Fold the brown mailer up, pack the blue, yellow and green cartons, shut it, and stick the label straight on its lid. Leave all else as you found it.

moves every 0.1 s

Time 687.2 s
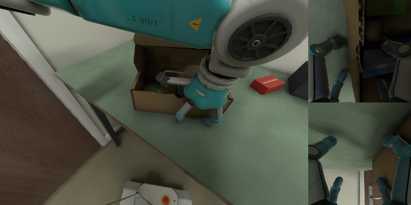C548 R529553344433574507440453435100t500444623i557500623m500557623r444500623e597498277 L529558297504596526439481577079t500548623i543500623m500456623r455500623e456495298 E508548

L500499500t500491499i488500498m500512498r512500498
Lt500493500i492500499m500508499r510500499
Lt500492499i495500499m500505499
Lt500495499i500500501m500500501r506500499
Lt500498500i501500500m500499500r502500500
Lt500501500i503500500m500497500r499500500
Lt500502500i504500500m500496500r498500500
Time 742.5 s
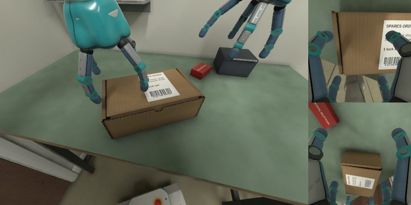C546 R547522322483598506458499409126t500428623i572500623m500572623r428500623e624454297 L485534300504599510546490588110t500562623i562500623m500438623r438500623e424438275 E484546

R501493499m500501500 L535503510498499502500
L532505510498500502500
R500498500 L529505509498500502500
L527505508498500502500
L521504506499500502500
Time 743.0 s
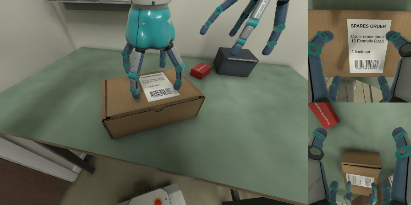C546 R548521322483598506458498409126t500427623i573500623m500573623r428500623e624454297 L500537304500600505545496589110t500562623i562500623m500438623r438500623e441446279 E484546

L514502504
L507500502500500500500
hold
hold
hold
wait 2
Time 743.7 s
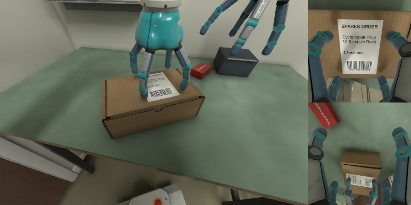C546 R548521322483598506458498409126t500427623i573500623m500573623r428500623e624454297 L504538306499600505545496589110t500562623i562500623m500438623r438500623e445449279 E484546

L499498500
hold
hold
L500499499
hold
hold
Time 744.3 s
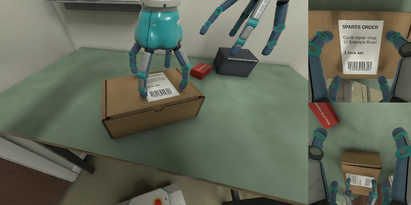C546 R548521322483598506458498409126t500427623i573500623m500573623r428500623e624454297 L504538306499600505545496589110t500562623i562500623m500438623r438500623e445449279 E484546

L500501499
L501504499
L501505499
L501505498
L500504498
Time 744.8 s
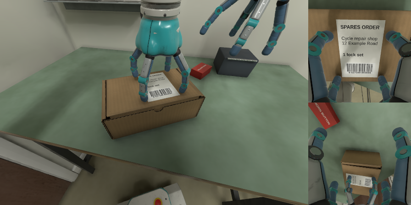C546 R548521322483598506458498409126t500427623i573500623m500573623r428500623e624454297 L504540306499600505545496589110t500562623i562500623m500438623r438500623e446450279 E484546

L500504499500501500500
L500504499
L500505499
L500505498
L501505498
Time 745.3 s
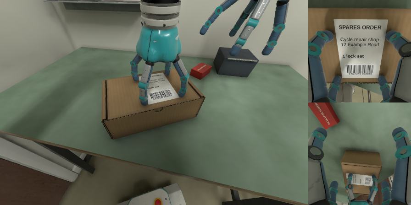C546 R548521322483598506458498409126t500427623i573500623m500573623r428500623e624454297 L504543305499600504546497589110t500562623i562500623m500438623r438500623e446452279 E484546

L501504498
L500502499
Lm500501500
hold
hold
L500497499
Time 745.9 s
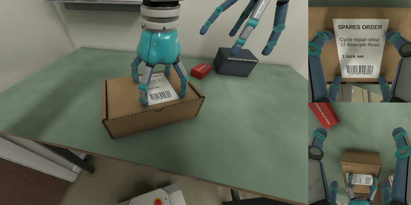C546 R548521322483598506458498409126t500427623i573500623m500573623r428500623e624454297 L504544305499600504546497589110t500562623i562500623m500438623r438500623e446453279 E484546

L500493499
L496490498
L490490496500500500500
L482493495499500500500
L476497493
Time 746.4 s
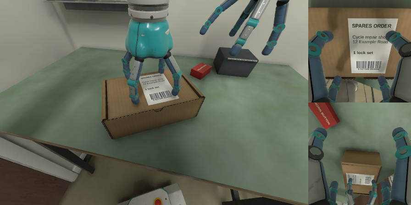C546 R548521322483598506458498409126t500427623i573500623m500573623r428500623e624454297 L498541303499600504546497589110t500562623i562500623m500439623r438500623e442449279 E484546

L480503494499500499500
L489507496
R501499499 L495509497
L499508499
L500504499
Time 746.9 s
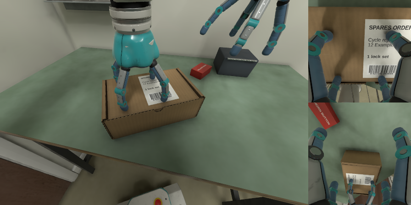C546 R548521322483598506458498409126t500427623i573500623m500573623r428500623e624454297 L494544302500600503546497589110t500562623i563500622m500439623r438500623e436450280 E484546

L500503500i499500501
Lm500499500
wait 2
L500500500i498500501
L500497499
L500491499
L499485499t500502500i502500500m500498500r498500500
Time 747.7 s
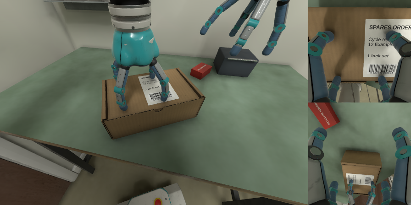C546 R548521322483598506458498409126t500427623i573500623m500573623r428500623e624454297 L493543302500600503546498589111t500562623i561500623m500438623r438500623e436449279 E484546

L496481498
L493479497t500504500i505500500m500496500r496500500
L491478496
L488477495t500503500i504500500m500497500r497500500e488481494
L480478492499497500500t500502500i503500500m500498500r497500500
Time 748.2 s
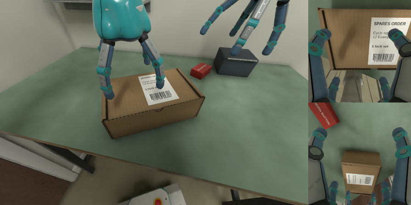C546 R548521322483598506458498409126t500427623i573500623m500573623r428500623e624454297 L489532301500600503546497589119t500566623i566500623m500434623r434500623e431440277 E484546

L472480489499493500500t500502500m500497500r497500500
L464481487499491500500t500503500i503500500m500497500r497500500
L461482486499490500500t500503500m500497500r498500500
L460482485499490500500t500503500i503500500m500497500r497500500
L461483485498490500500t500503500i503500500r497500500
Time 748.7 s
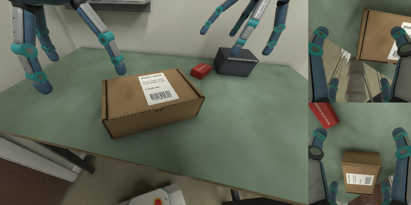C546 R548521322483598506458498409126t500427623i573500623m500573623r428500623e624454297 L470522294500600501531499595126t500571623i571500623m500429623r429500623e412430268 E484546

L468486488498492500500m500498500
L478489491499494500500
L489494495
hold
hold
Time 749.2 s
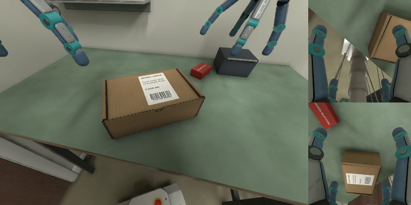C546 R548521322483598506458498409126t500427623i573500623m500573623r428500623e624454297 L459517290500600500522500598126t500573623i573500623m500427623r427500623e403426262 E484546

hold
R494505498500500498500 L506501509500501501500
R487511496500501497500 L513504519501503502500
R480519495499502495500e476510521 L521509531502505503500e529510519
R476524494499502493500 L526512539502506503500e537517523
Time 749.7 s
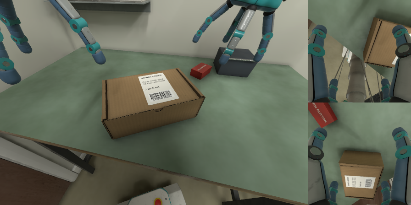C546 R542526321488599505456499410126t500427623i573500623m500573623r428500623e618457303 L464520298497600501526500597126t500573623i573500623m500427623r427500623e410429268 E484546

R474526493499502493500 L528512542502507504500e539523523
R475525493500502494500 L528512542502507504500e540525520
R482520495500502495500 L528512542502507504500e542527517
R489515497500501497500 L527513540502506504500e542528513
R495511498 L522516532503506504500
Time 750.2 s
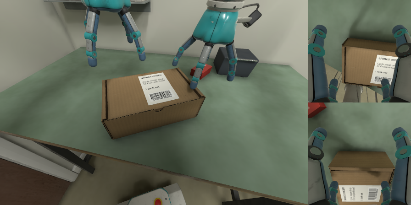C546 R532538318498600504453503412126t500427623i573500623m500573623r428500623e602465312 L478527320491600504537500593126t500573623i573500623m500427623r427500623e433444278 E484546

R499509498 L515520523503507504500
R500507498 L507521513502506503500
R500507499 L502519505501504503500
R500505499 L500513501
R500504499 L500507500
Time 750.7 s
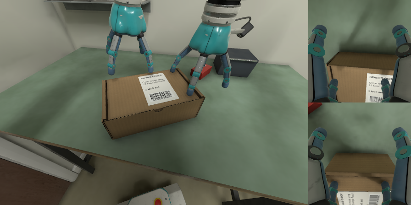C546 R531543318498600504454503411126t500427623i573500623m500574623r428500623e601468313 L483538329485599507546501589126t500573623i573500623m500427623r427500623e443455280 E484546

R500504499 L500503499501500500500
Rr500500501
Rm500498501
hold
hold
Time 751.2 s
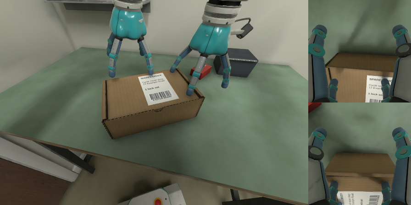C546 R531543318497600504454502411126t500427623i573500623m500574623r427500623e601468313 L483540329485599508546500589126t500573623i573500623m500427623r427500623e443455280 E484546

L499501500500500499500
L498503500
L498503500500500499500
Rm500497502 L498503499500500499500
L499503499500500499500
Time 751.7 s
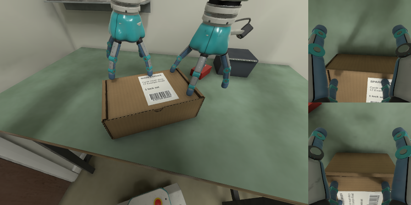C546 R531543318497600504454502411126t500427623i573500623m500574623r427500623e601468313 L483541329487599508546499589126t500573623i573500623m500427623r427500623e441456280 E484546

L499502499
R500504499 L501502496
L502502492r501500501
L504502487r501500501
Rm500496501 L504503484
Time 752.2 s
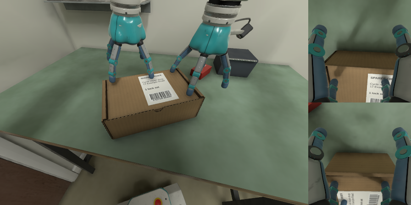C546 R531543318497600504454502411126t500427623i573500623m500573623r427500623e602468313 L484542325488599508546499589126t500573623i573500623m500427623r426500623e440455280 E484546

L505503483r502500501
L505503483
L505503483
Rr499500500 L504504482
L504504482
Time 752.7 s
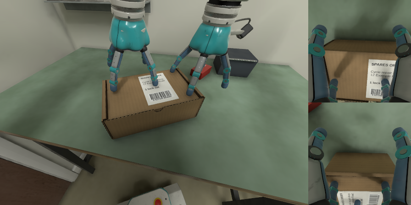C546 R531543318497600504454502411126t500427623i573500623m500573623r427500623e602468313 L486542318489599508546498589126t500573623i573500623m500427623r427500623e439451280 E484546

L504504483r502500501
Rm500495502r500500499 L505504483
L505504482r503500500
L505504482
L505504482
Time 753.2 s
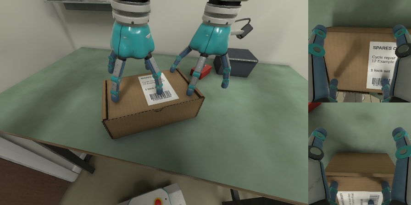C546 R531543318497600503454502411126t500427623i573500623m500573623r427500623e602468313 L489542309489599508545498589126t500573623i573500623m500427623r428500623e440448279 E484546

L504504483r502500501
L503503486
L502503491
Rm500494503
Rr500500501 Lr501500501
hold
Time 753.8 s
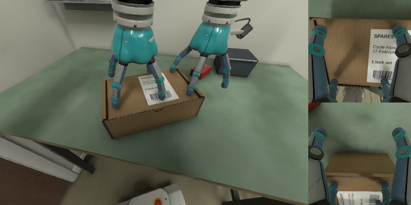C546 R531543318497600503454501411126t500427623i573500623m500573623r427500623e601468313 L491542305489599508546498589126t500573623i573500623m500427623r429500623e441447279 E484546

L500503497r500500501
L500500497
R501503499 L499496497
R501500499 L498488498
R501495500 L496479499r500500499
